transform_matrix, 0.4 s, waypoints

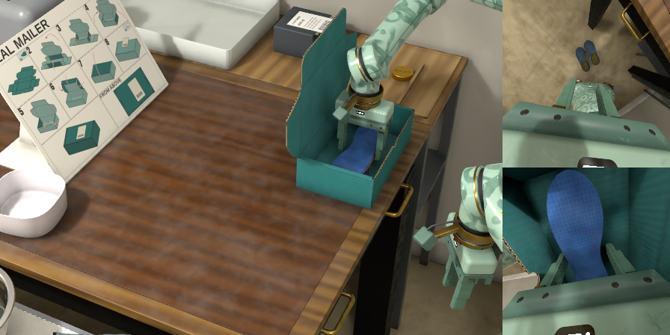R 451 -366 37, 0 0 -100, 80 -61 0, 71. L 447 119 116, 9 -1 -100, -12 -99 0, 38. Base. Camera 926 943 1101, -14 -76 -63, -98 19 -1
right matrix: 0.606 0.795 -0.001 0.451 0.795 -0.606 0.000 -0.366 -0.001 -0.001 -1.000 0.037; gripper: 0.071
left matrix: 0.989 -0.121 0.088 0.447 -0.120 -0.993 -0.012 0.119 0.089 0.002 -0.996 0.116; gripper: 0.038
base: 0.000 0.000 0.000

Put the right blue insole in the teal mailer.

right matrix: 0.606 0.795 0.007 0.451 0.795 -0.606 -0.001 -0.365 0.003 0.006 -1.000 0.024; gripper: 0.088
left matrix: 0.989 -0.121 0.088 0.447 -0.120 -0.993 -0.013 0.119 0.089 0.002 -0.996 0.116
